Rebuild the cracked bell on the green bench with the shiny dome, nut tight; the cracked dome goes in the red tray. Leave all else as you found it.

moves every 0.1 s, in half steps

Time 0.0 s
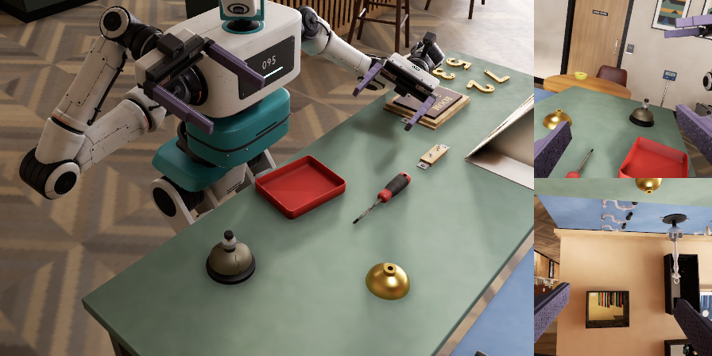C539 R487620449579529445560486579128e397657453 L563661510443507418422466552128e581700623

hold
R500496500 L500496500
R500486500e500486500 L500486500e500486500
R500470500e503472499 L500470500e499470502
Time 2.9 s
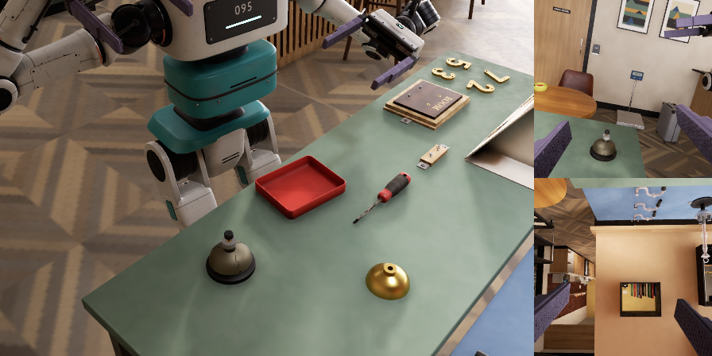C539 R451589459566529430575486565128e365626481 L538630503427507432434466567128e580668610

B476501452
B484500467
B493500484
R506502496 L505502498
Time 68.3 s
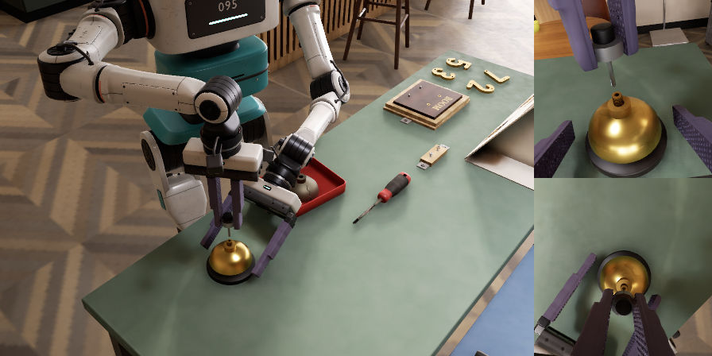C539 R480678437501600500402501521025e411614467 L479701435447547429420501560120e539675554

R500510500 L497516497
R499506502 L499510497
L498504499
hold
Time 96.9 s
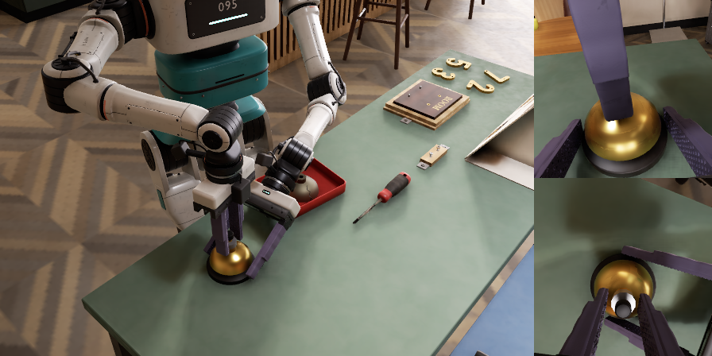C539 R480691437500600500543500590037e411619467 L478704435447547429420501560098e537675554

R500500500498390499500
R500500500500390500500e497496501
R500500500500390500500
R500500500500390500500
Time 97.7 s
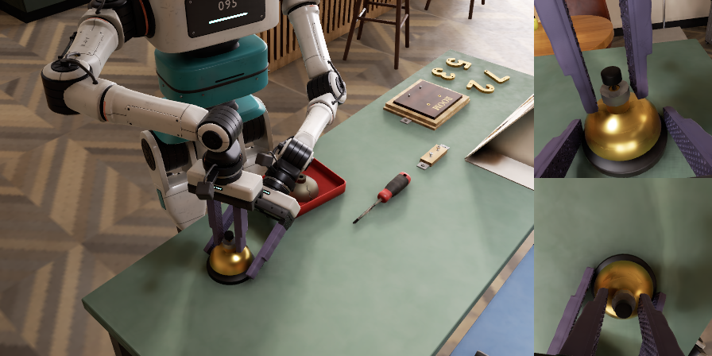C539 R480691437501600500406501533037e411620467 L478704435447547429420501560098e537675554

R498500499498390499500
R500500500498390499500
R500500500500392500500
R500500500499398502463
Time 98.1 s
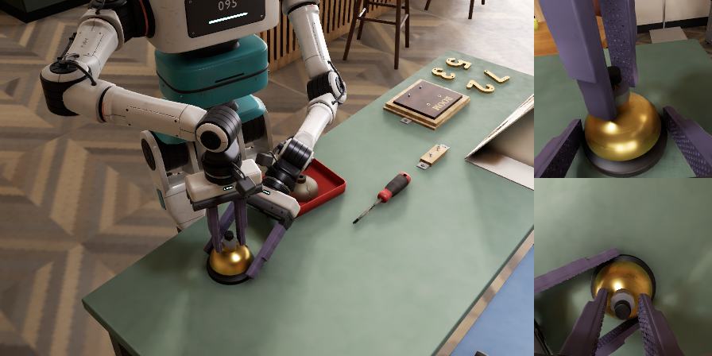C539 R480691437501600500412501453037e410621467 L478704435447547429420501560098e537675554

R500500500499430502500
R500500500500466500500
R500500500500488500500
hold
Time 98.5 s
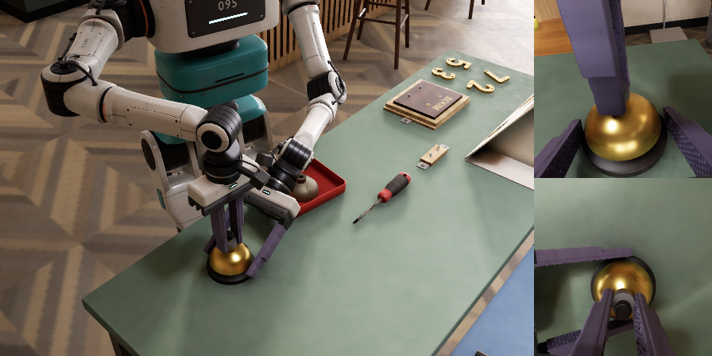C539 R480691437501600500426500433025e411621467 L478704435447547429420501560098e537675554

hold
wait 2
R500500500500546500500e502492501
R500500500500592500500
R500500500500608500500
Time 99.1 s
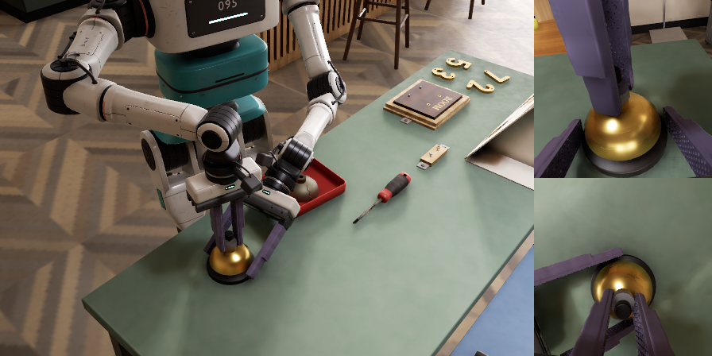C539 R480691437501600500408500462025e411620467 L478704435447547429420501560098e537675554

R500500500500610500500
R500500500501610498500
R500500500503610499500
R501500498503610499500e502494501
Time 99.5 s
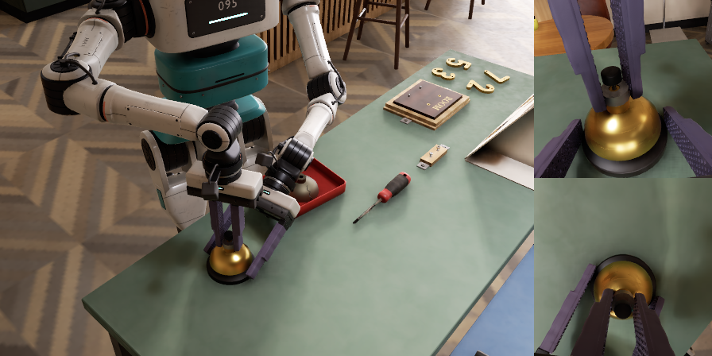C539 R480691437500600500409501543025e411620467 L478704435447547429420501560098e537675554

R501500498500610500500
R501500498500608500500
R501500498500608500500
R501500498501610498500
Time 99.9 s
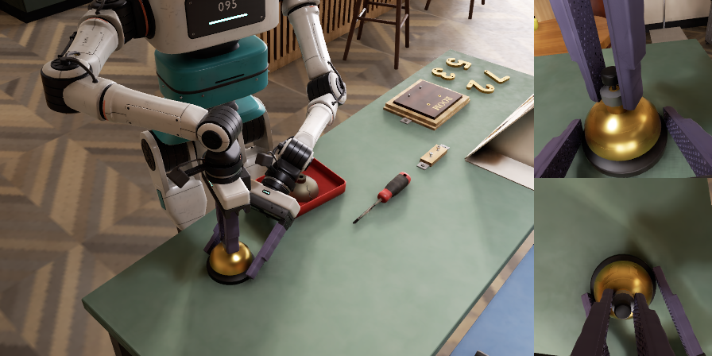C539 R480691437500600500470500595025e411619467 L478704435447547429420501560098e537675554

R501500498501610498500
R501500498501610498500
R501500498501610498500
R501500498501610498500e500492500
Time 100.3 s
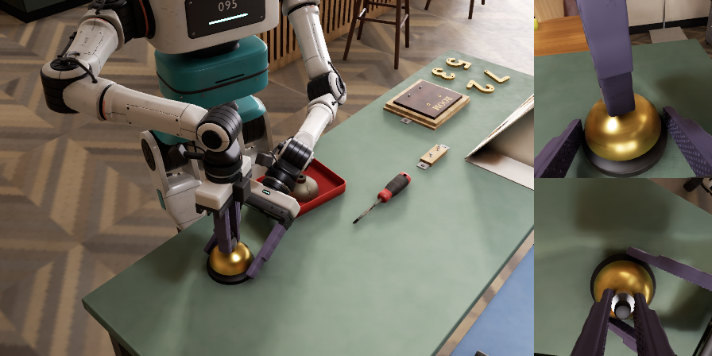C539 R480692437500600499551500586025e411620467 L478704435447547429420501560098e537675554

R501500498501610498500
R501500498501610498500
R501500498501610498500
R501500498501610498500
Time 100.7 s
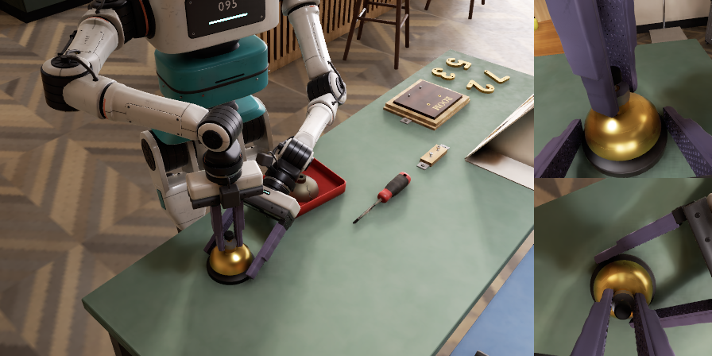C539 R480692437500600499598500520025e411619467 L478704435447547429420501560098e537675554

R501500498501610498500
R501500498501610498500
R501500498501602498500
R501500498501564498500
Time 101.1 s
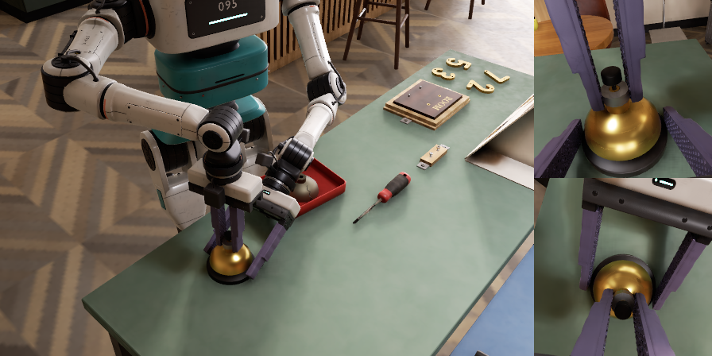C539 R480692437500600500583500444025e411619467 L478704435447547429420501560098e537675554

hold
hold
hold
R501500498500504500535 L500500500502496501530
hold
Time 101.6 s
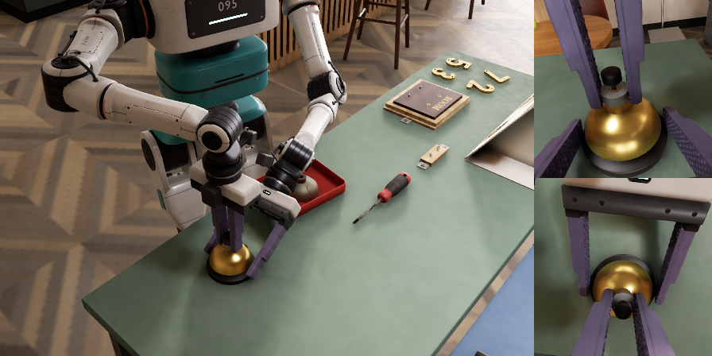C539 R480692437500600500577500437025e411619467 L478704435447547429420501560098e537675554

hold
hold
L501500498500498500500
hold
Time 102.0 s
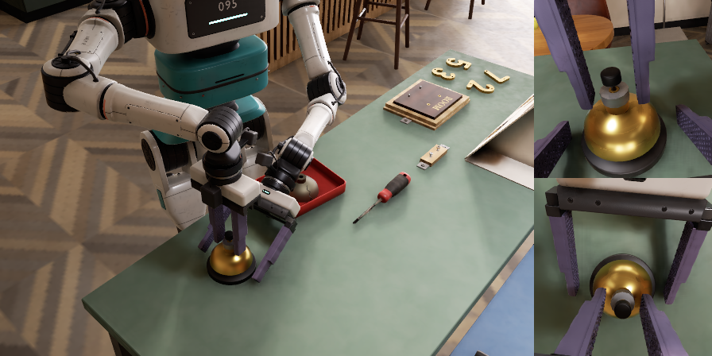C539 R480692436501600500577500436053e411619467 L478703435447547429420500560128e537675554

hold
R499500502
R499488502e495486502 L506492507
R500466500 L516478523
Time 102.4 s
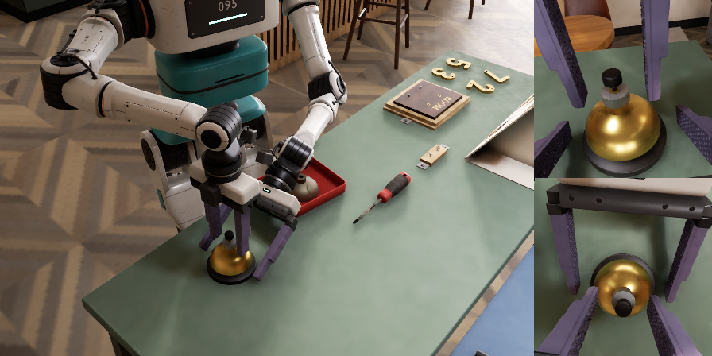C539 R480690436501600500576499435060e411618467 L479702436448547429420500559128e537675555

R500442500 L528464539
R499424502 L537454550
R500416500 L541446554
R500414500 L540444556
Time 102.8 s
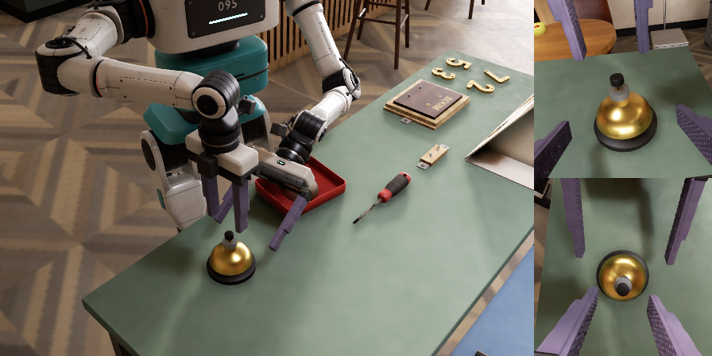C539 R480673437501600500576499436060e411611467 L488691447448547429419501559128e547677562

R500424500 L536450552
R500440500 L528462539
R500462500 L518476524
R498486499 L507490510
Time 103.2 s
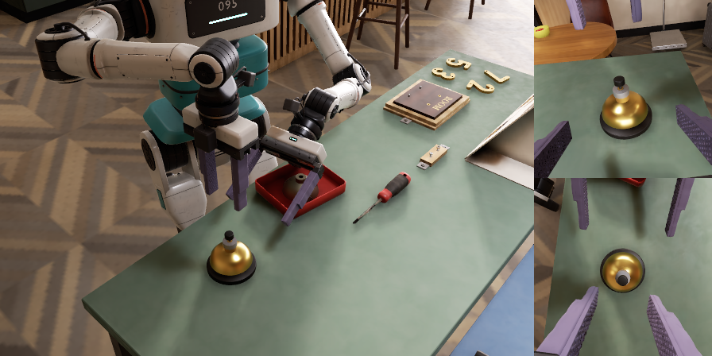C539 R480661437501600500576499436060e412605468 L493684454448547429419500559128e555677568

hold
hold
hold
hold
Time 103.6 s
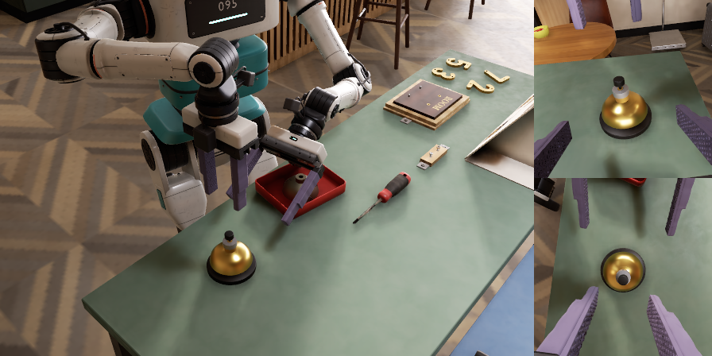C539 R480662437501600500576500436060e412605468 L493684454448547429420500559128e555677568

hold
hold
hold
hold
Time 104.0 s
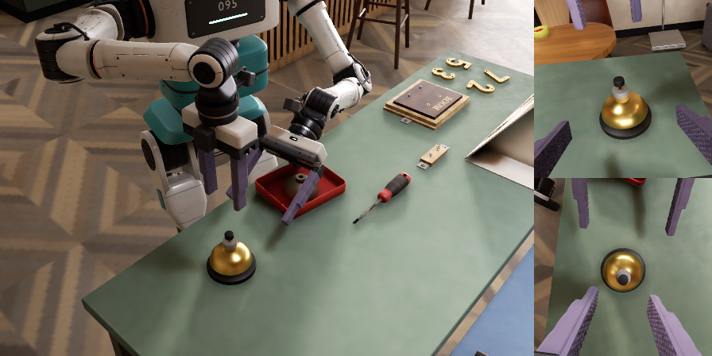C539 R480662437501600500576500436060e412605468 L493684454448547429420500559128e555677568

done
